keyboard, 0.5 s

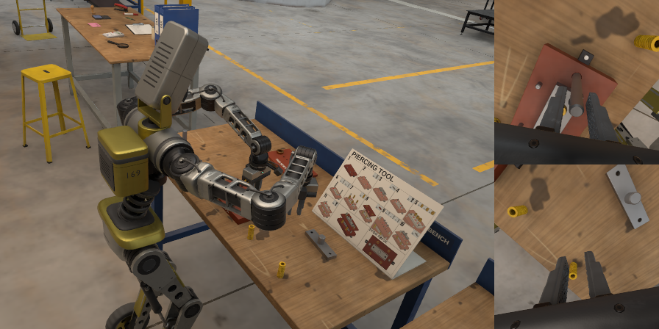R 244 841 1130, 0 100 0, 100 0 8, 22. L 121 921 1327, 0 100 0, -67 0 -75, 27. Base. Camera 1032, 5 51 86, 99 -10 0

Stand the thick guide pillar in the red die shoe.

L> a3 r33 w5
